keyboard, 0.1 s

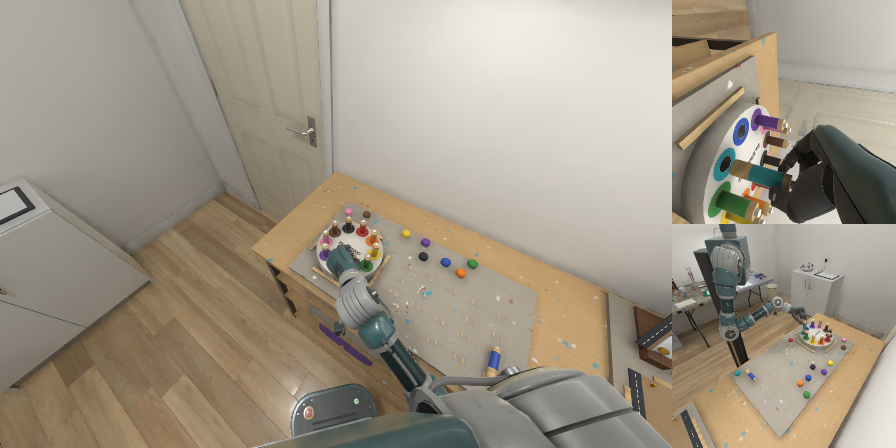R 45 582 339, 46 59 66, -82 0 58, 8, tips 16 31 124, 15 62 125, 7 45 62, -10 43 55, -22 41 51. Base. Camera 716, 0 78 63, 100 0 0

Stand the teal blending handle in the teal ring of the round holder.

> f1 x8
